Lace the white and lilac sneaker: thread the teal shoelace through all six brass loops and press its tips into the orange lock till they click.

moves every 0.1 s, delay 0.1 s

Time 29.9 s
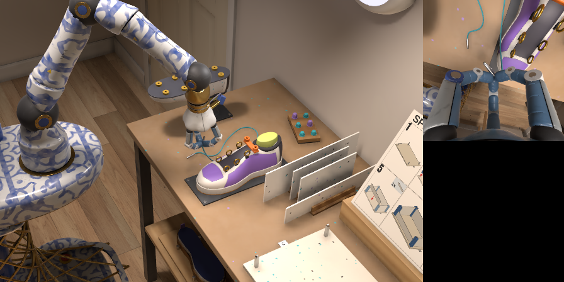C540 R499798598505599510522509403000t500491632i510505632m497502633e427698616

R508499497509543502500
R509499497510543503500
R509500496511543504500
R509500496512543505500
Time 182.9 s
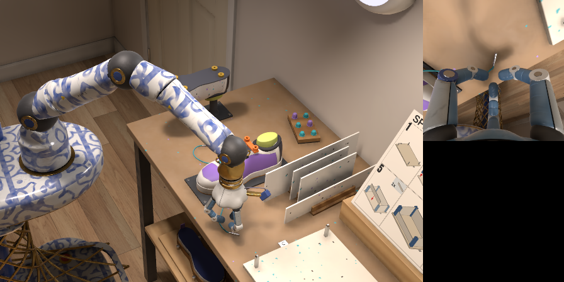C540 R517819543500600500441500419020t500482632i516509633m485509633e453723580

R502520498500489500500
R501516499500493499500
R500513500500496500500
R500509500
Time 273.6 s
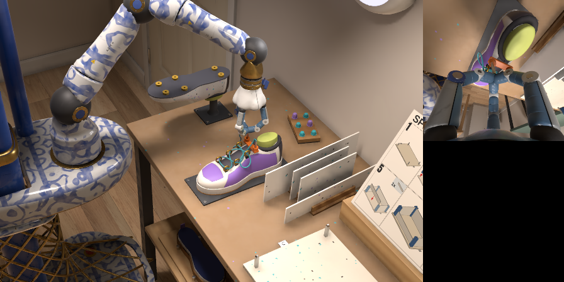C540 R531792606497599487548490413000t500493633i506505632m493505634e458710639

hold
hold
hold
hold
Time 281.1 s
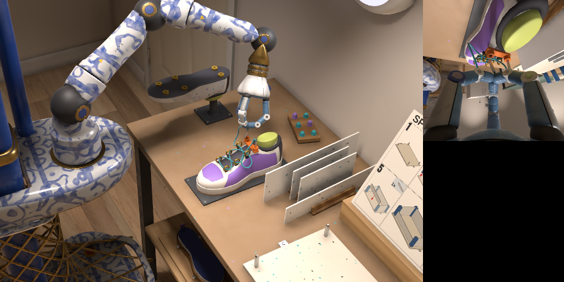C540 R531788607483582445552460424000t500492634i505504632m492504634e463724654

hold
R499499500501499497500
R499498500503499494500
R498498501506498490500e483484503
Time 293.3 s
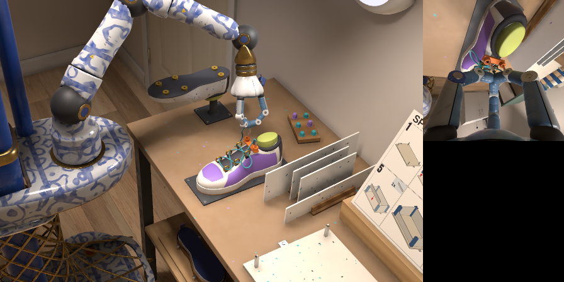C540 R532789608506590457546459422000t500493633i506504633m493505634e451713653

hold
hold
hold
hold
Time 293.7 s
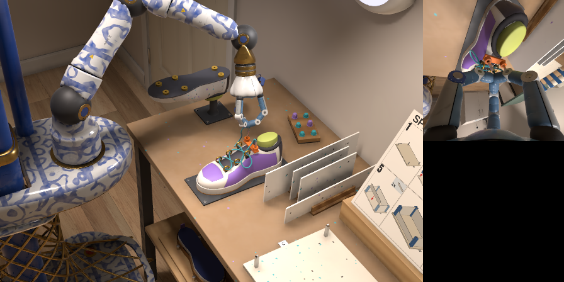C540 R532789608506590457546459422000t500493633i506504633m493505634e451713653

hold
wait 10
R500500500
R500501501
R500502501
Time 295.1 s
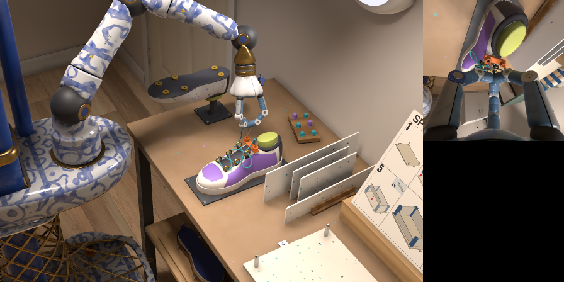C540 R532789608506590457546459422000t500493633i506504633m493505634e451713653

R500503500
R500503500
R500503500
hold
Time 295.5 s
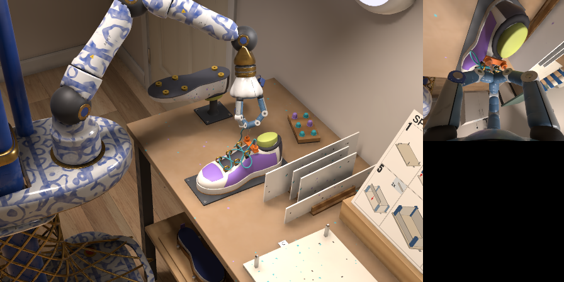C540 R532790609506590457546459422000t500493633i506504633m493505634e451713654

hold
hold
hold
hold
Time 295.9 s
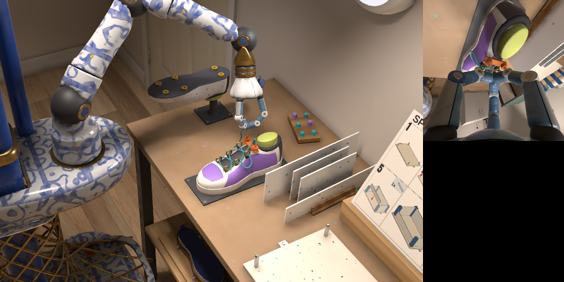C540 R532790609506590457546459422000t500493633i506503632m493505634e451713654

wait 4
R500499499
hold
R499498499
hold
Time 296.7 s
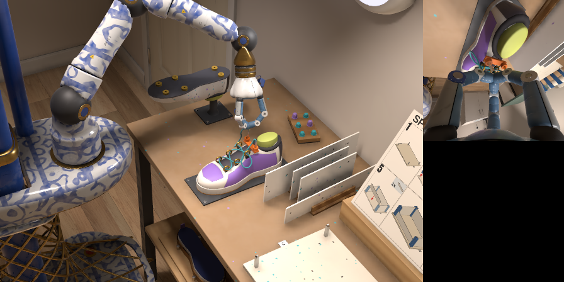C540 R532790608506590457546459422000t500493633i506503632m493505634e451713654

hold
R500499499
hold
hold
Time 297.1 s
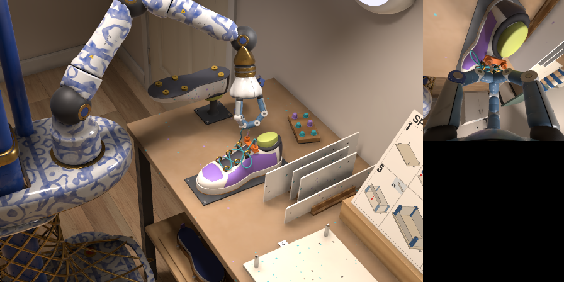C540 R532790608506590457546459422000t500493633i506503633m493505634e451713654

hold
hold
hold
hold
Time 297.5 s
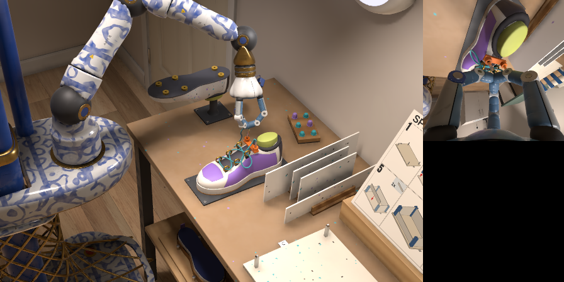C540 R532789608506590457546459422000t500493633i506503633m493505634e451713653

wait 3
R500501500
R500502500
R500502500
R500502500
R500503500
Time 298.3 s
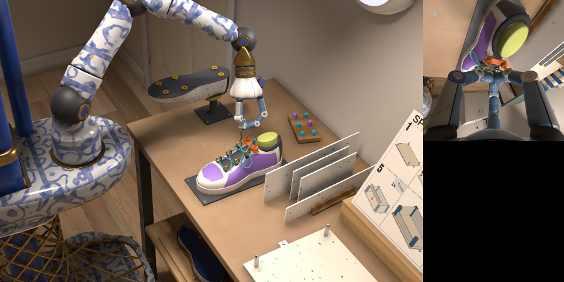C540 R532790608506590457546459422000t500493633i506503633m493505634e451713654

hold
hold
hold
hold
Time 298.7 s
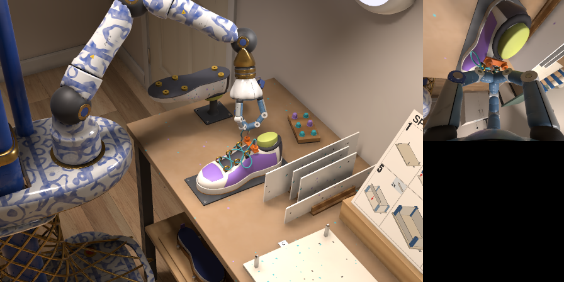C540 R532791608506590457546459422000t500493633i506503633m493505634e451714654

hold
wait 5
R499501497509500501500
R498502495518500502500
R498501492522500502500
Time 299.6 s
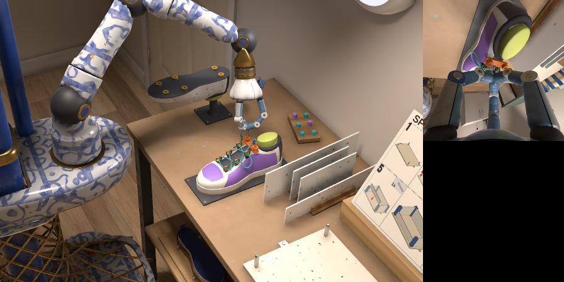C540 R532791608506592460547462420000t500493633i506503633m493505634e452712652

R498500494521500502500
R499500497514500501500
hold
hold
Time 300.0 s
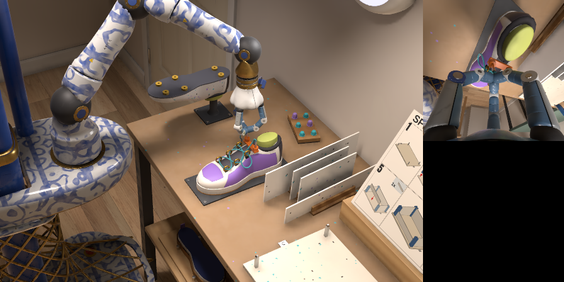C540 R531792606502599486547486413000t500493633i506503633m493505634e455707639

hold
hold
hold
hold
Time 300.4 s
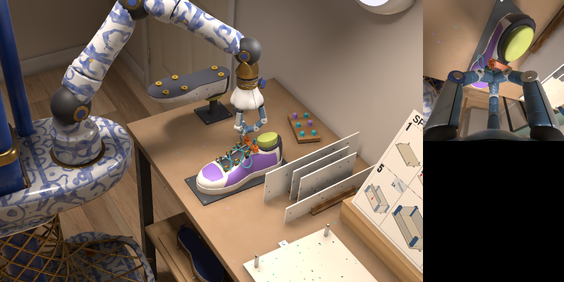C540 R531792607503599487548487413000t500493633i506503633m493505634e455707639

hold
hold
hold
hold
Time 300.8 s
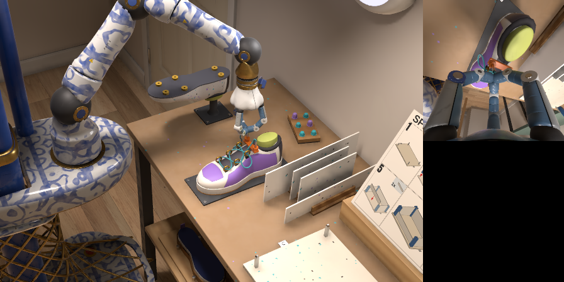C540 R531792607503599487548487413000t500493633i506503633m493505634e455707639

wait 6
Rt500503498i497498498m504497497
Rt500499499i501501499m500499498
Rt500494499i505503499m496501498
Rt500494499i506503500m495502499
Rt500495500m495502500
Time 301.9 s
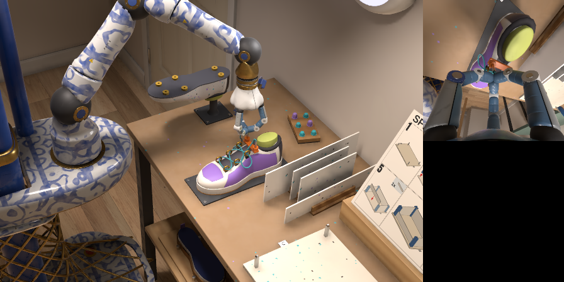C540 R531792607503599487548487413002t500491633i507504632m493505633e455707639

Ri503502501
hold
hold
R500501500502500501500
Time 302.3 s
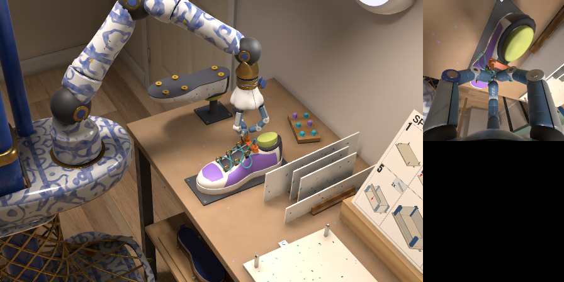C540 R531792607503599487548487413012t500486633i512507633m488507633e455707639

R501502501506500501500
R503504501508500501500
R503506501509500501500
R502508502507500501500
